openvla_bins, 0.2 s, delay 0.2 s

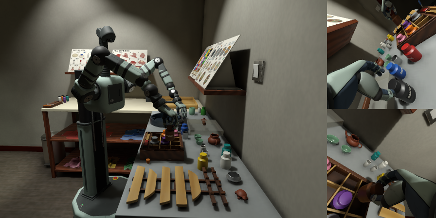R 33 89 957, -1 97 25, 94 10 -34, 25, tips 13 18 104, 20 57 105, 6 56 105, -8 35 47. L 127 57 1338, 11 99 0, -46 5 89, 48, tips 13 -9 105, 20 -70 105, 6 -69 105, -8 -34 55. Base. Camera 1282, 1 -97 -25

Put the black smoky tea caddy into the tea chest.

107 138 127 129 131 129 34 128 128 128 128 128 128 128 128 128 128 128 128 128 128 128 128 128 128 153 128 128 128 128 128 128 128 128 128 128 128 128 128 128 128
